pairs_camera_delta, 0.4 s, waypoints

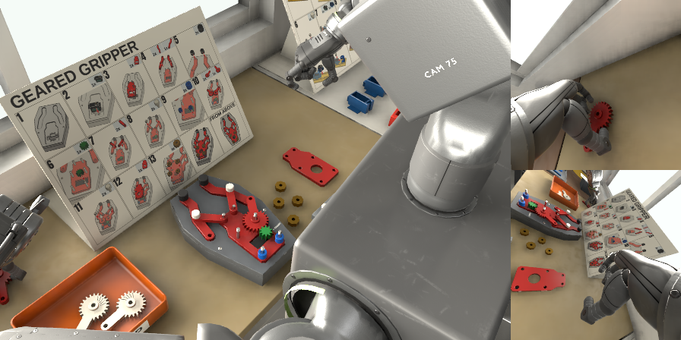R 111 -166 923, -2 69 72, -98 15 -16, 32, tips 13 9 92, 13 70 92, 5 36 62, -9 34 55, -18 33 50. L -437 179 780, -1 69 72, 99 12 -10, 35, tips 13 -7 93, 13 -72 94, 5 -37 62, -8 -34 56, -18 -33 50. Base. Camera 701, 1 -69 -72

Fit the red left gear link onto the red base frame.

R: position x=-1 y=+0 z=+0 grip=+1 thumb thumb_x=+0 thumb_y=+0 thumb_z=+0 index index_x=+0 index_y=+0 index_z=+0 middle middle_x=+0 middle_y=+1 middle_z=-1 ring ring_x=+0 ring_y=+0 ring_z=-1 little little_x=+1 little_y=+0 little_z=-1 | L: position x=+0 y=+8 z=+9 rotation rx=+0.2 ry=+0.0 rz=+0.0 grip=+1 thumb thumb_x=+0 thumb_y=+0 thumb_z=+0 index index_x=+0 index_y=+0 index_z=+0 middle middle_x=+0 middle_y=+0 middle_z=+0 ring ring_x=+0 ring_y=-1 ring_z=-1 little little_x=+0 little_y=+0 little_z=+0 | base forward=+1 left=+0 turn_left=+0.0
